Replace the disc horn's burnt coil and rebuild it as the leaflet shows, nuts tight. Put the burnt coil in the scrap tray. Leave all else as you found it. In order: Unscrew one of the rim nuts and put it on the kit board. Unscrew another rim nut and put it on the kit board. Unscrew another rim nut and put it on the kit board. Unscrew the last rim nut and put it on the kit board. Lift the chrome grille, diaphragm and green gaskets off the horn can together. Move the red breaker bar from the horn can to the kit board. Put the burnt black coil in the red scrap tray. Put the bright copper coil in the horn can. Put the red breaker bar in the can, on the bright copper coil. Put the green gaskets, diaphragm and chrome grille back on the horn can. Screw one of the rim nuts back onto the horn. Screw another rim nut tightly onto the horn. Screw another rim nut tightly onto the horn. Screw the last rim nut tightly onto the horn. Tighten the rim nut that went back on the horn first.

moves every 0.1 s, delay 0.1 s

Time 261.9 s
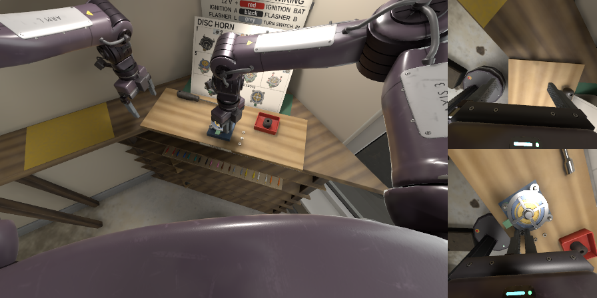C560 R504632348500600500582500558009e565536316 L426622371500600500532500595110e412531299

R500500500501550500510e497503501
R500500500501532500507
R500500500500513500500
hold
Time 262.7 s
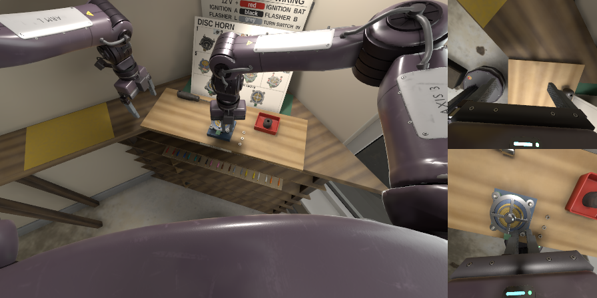C560 R504632348500600500600500502016e566538316 L426623371500600500532500595110e412531299

hold
R501492499
R502485499501501501503e499488498
R508481501501505501500e503481496
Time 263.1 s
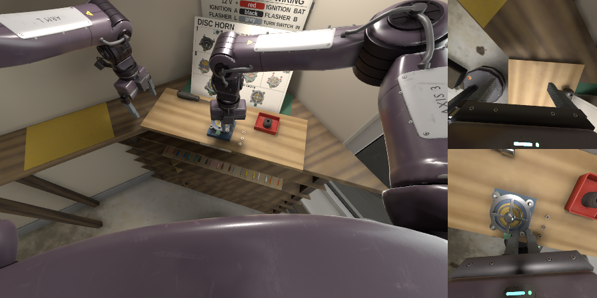C560 R504630348500600500600500502016e566535315 L426623371500600500532500595110e412531299

R517482503500509500500e507483495
R528489507500512500500e515491495
R535499509500513500500e520498495
R531510509499513500500e516507498
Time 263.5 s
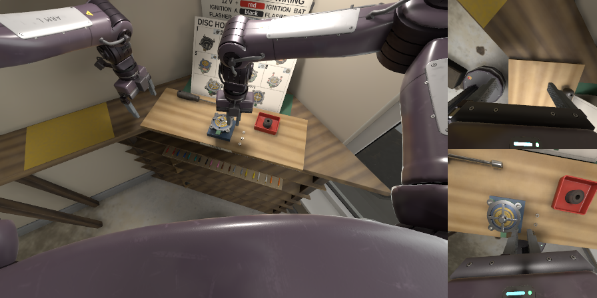C560 R513624351500600501599500487019e574529313 L426622371500600500532500595110e413531299

R521520505499512500500
R511525502500510500500
R503524500501507500500
R500518499501504500500
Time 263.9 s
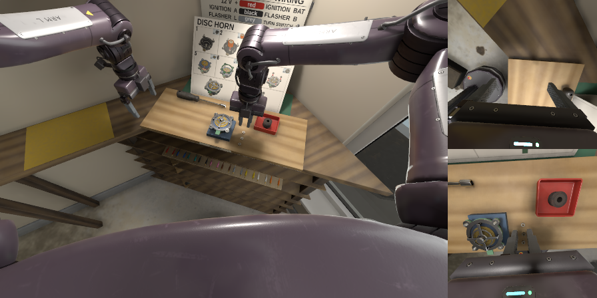C560 R520633353500600500596500471019e576536313 L426622371500600500532500595110e412531299

R500512498
hold
R501501499
hold
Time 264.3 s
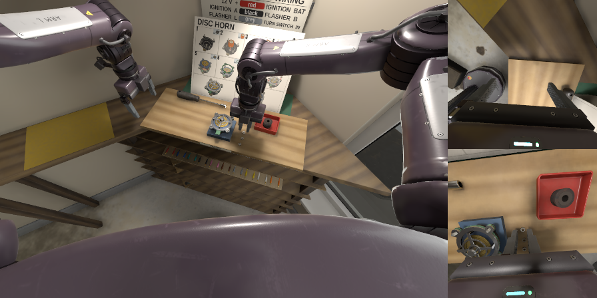C560 R520638353500600501595500469019e576538314 L426622371500600500532500595110e412531299

hold
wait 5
R501505498
R501511498
R500512498
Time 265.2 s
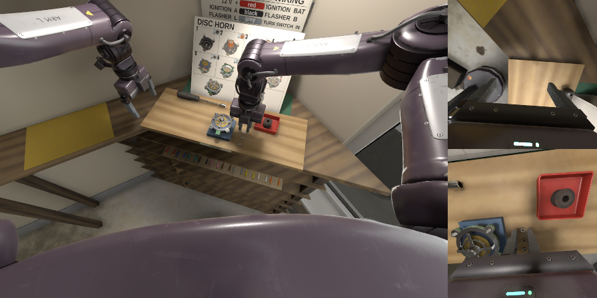C560 R520639353500600500595500469019e576539314 L426622371500600500532500595110e412531299

R500510499
hold
hold
R500499499500500500500
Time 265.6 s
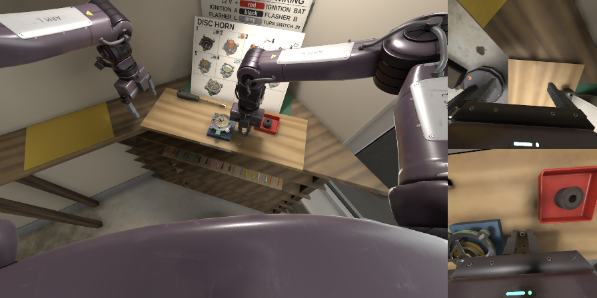C560 R520643353500600500595500469019e576541314 L426622371500600500532500595110e412531299

R501499499500500500481
hold
hold
R500500499
hold
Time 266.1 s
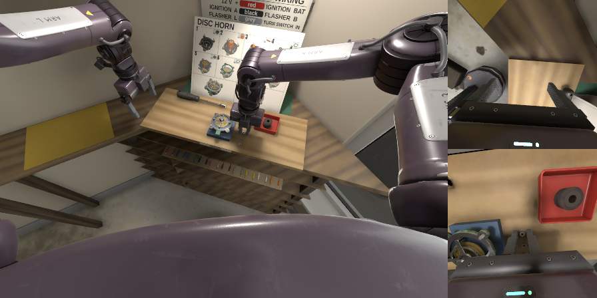C560 R520643353500600500595500469009e576541314 L426622371500600500532500595110e412531299

hold
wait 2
R500492499500498500500
R500484499500492500500
R501475499500475500500
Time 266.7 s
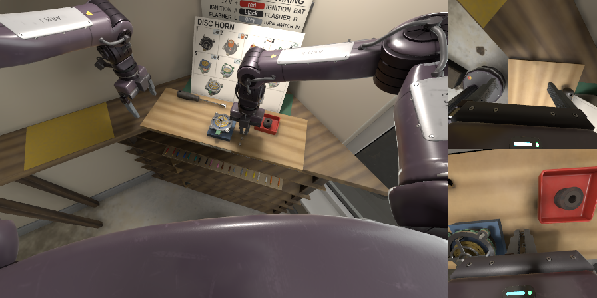C560 R520641353500600500596500471009e576539314 L426622371500600500532500595110e412531299

R500470498500459500500e496474496
R498469500500451500500e491471496
R495472501500448499500
R489478505500448500500
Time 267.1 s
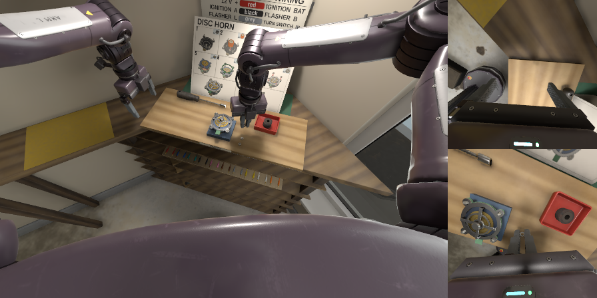C560 R519629353500600500594500533009e574527312 L426622371500600500532500595110e412531299

R483486509500449500500
R478493513500449500500
R473497515500448500500e463500504
R471499515500448500500e462507505
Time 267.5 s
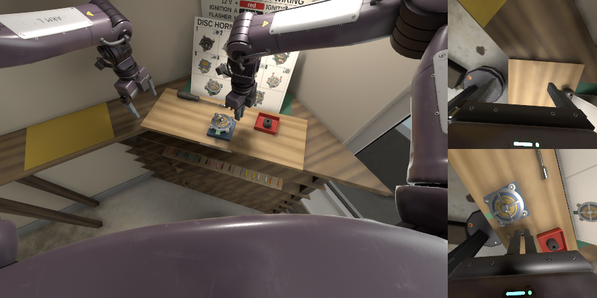C560 R511624358500600500544500590009e561523313 L426623371500600500532500595110e412531299

R472500515500448500500e463511504
R473499515501450500500e463511502
R475500513501453500500e463509499
R481500510500462501500
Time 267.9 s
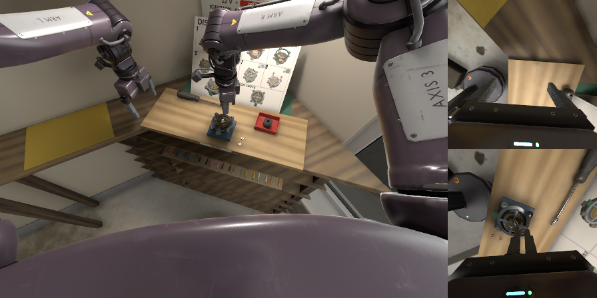C560 R499624365500600500469500595009e546525313 L426622370500600500532500595110e413531298

R488502506500474501500
R495505502501486500500
R500508499
R502505499
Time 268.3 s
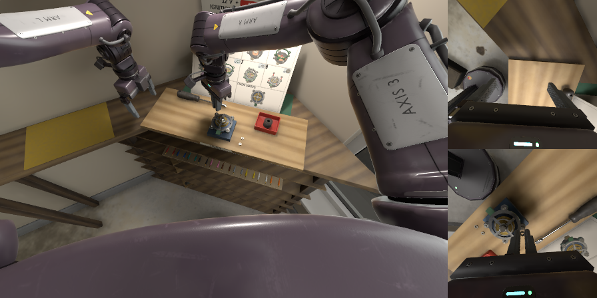C560 R494625368500600500439500579009e541527313 L426622371500600500532500595110e413531299

hold
hold
hold
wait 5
R500503497
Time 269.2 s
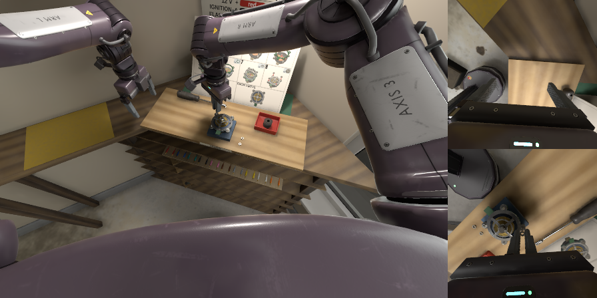C560 R494626368500600500439500579009e541527313 L426622371500600500532500595110e413531299

R500506497
R500507497
R501506498
R501506498
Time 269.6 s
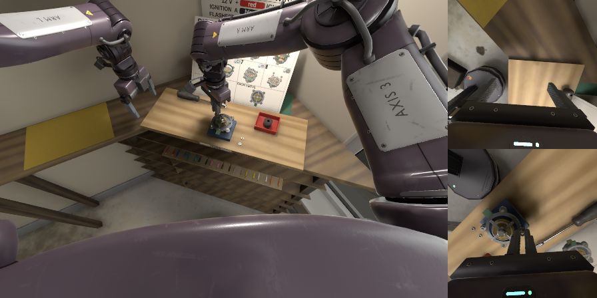C560 R493629368500600500439500579009e540529313 L426622371500600500532500595110e413531299

R502506499
R502504498499500501500
R501501498
hold
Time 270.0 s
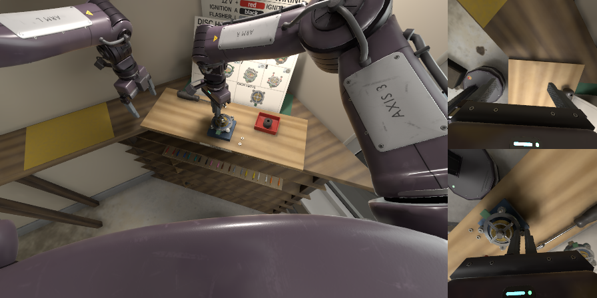C560 R493631368500600500439500579009e540530313 L426622371500600500532500595110e413531299

hold
R501501498500522500500e500515504
R501501498500544500500
R502501498500552500500
R502501498500553500500
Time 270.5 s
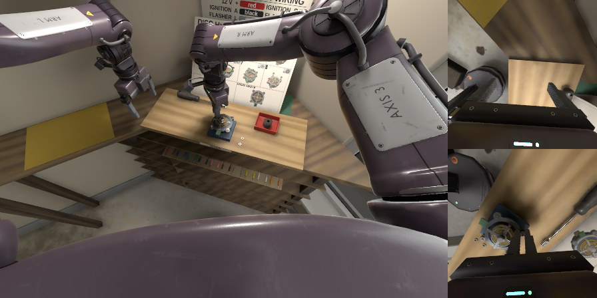C560 R493631368500600500476500597009e542535315 L426623371500600500532500595110e413531299

R502501498500554500500
R502501498500554500500
R502501498500553500500
R502501498500553500500e498511501
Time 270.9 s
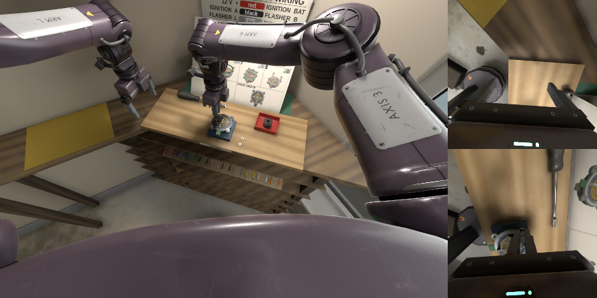C560 R493631368500600500554500584009e544541316 L426623371500600500532500595110e413531299

R502501498500554501500e496504499
R502501498500554500500e494502499
R502500498500554500500e496504500
R502501498500553500500e496503500
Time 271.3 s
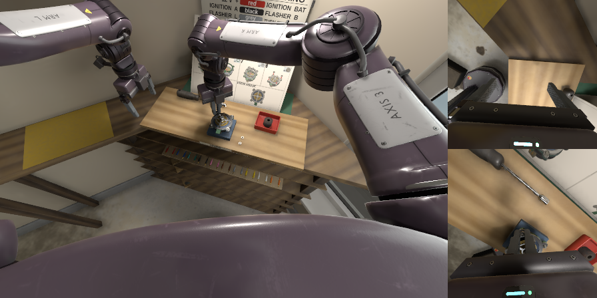C560 R493630368500600500596500530009e544540316 L426622370500600500532500595110e413530299

R502501498500553500500e494501499
R502500498500553500500e494502499
R502500498500553500500e494504499
R502500498500553500500e496505500
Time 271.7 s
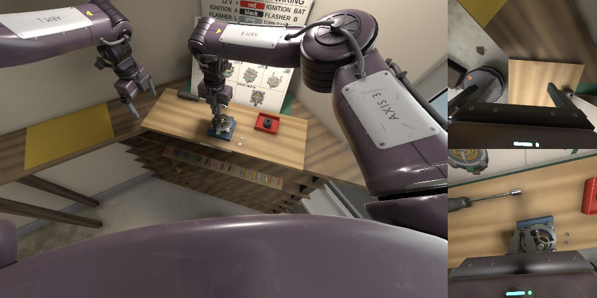C560 R493631368500600500587500451009e544541316 L426622371500600500532500595110e413531299

R502500498500552500500e496504500
R502500498500553501500e495502499
R502500498500553500500e494503499
R502500498500552500500e493503499
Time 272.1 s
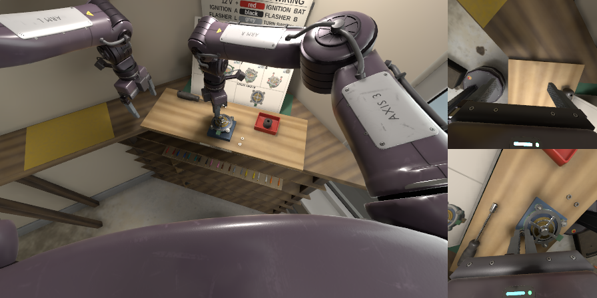C560 R493630368500600500516500401009e544541316 L426622371500600500532500595110e413530299

R502500498500553500500e494501499
R502500498500553500500e494502499
R502500498500553500500e496505500
R502500498500553500500e496505500
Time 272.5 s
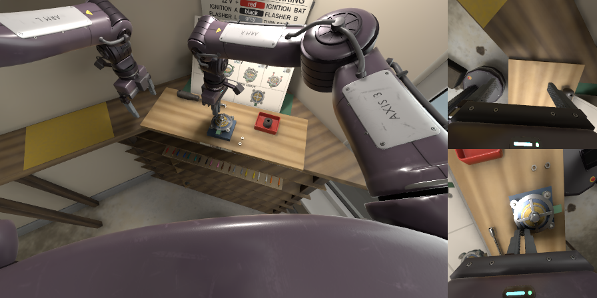C560 R493631368500600500440500420009e544541316 L426622371500600500532500595110e413530299

R502500498500553501500e495502499
R502500498500549500510e494501499
R502500498500531500506
R502500498500512500500
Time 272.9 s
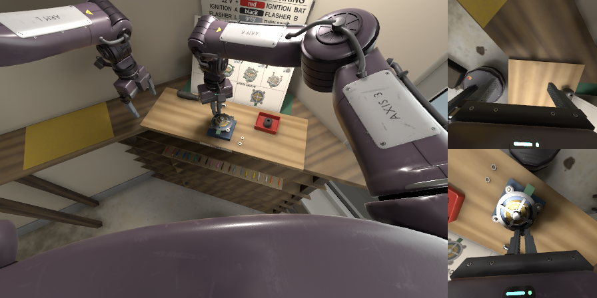C560 R493631368500600500402500481009e544541316 L426622371500600500532500595110e413530299

R501500498500503501500
hold
hold
hold
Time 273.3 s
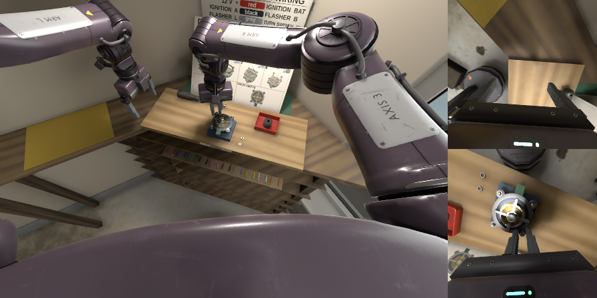C560 R493631368500600500401500487015e544541316 L426622370500600500532500595110e413531298

hold
hold
R502499498500478500500
R502499499500455500500
R502499498500447500500
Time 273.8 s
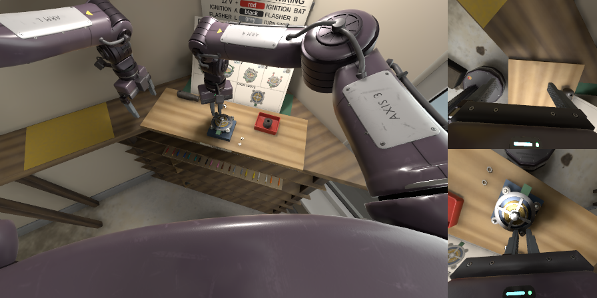C560 R493631368500600500407500464015e544541316 L426622370500600500532500595110e413531298

R501499498500448500500e492490497
R501499498501448500500
R501499498501447500500
R502499498500447500500e494500499
